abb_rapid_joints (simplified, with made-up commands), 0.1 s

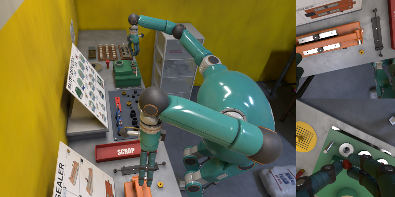R joints 122 86 -84 67 103 -100 -126, 561 -474 167, -1 -1 -100, -70 72 0, 5, tips 0 -12 145, 12 12 147, -12 9 146. L joints 40 132 1 87 -51 104 -81, 394 464 301, 0 0 -100, 0 -100 0, 126, tips 0 75 145, 12 -74 147, -12 -74 147. Torso joints 379. Base. Camera 397 858 862, 2 -78 -63, -99 -8 7
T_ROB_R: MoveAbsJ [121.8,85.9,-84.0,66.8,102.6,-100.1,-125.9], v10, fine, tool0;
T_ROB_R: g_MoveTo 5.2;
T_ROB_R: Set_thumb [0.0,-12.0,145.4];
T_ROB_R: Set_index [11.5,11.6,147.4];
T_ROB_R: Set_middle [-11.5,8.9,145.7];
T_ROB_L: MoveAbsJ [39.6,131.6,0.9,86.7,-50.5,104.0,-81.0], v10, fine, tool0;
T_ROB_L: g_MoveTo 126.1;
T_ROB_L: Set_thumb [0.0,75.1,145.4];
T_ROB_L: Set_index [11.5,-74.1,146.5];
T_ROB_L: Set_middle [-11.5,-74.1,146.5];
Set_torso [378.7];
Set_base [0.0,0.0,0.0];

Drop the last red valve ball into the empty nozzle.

T_ROB_R: MoveAbsJ [121.5,86.0,-84.0,67.3,102.5,-99.7,-125.7], v20, fine, tool0;
T_ROB_R: g_MoveTo 0.2;
T_ROB_R: Set_thumb [0.0,-5.3,142.5];
T_ROB_R: Set_index [11.5,3.7,144.6];
T_ROB_R: Set_middle [-11.5,6.8,145.0];
T_ROB_L: MoveAbsJ [39.5,131.6,0.9,86.7,-50.5,104.0,-81.0], v10, fine, tool0;
Set_base [-0.1,0.0,0.0];
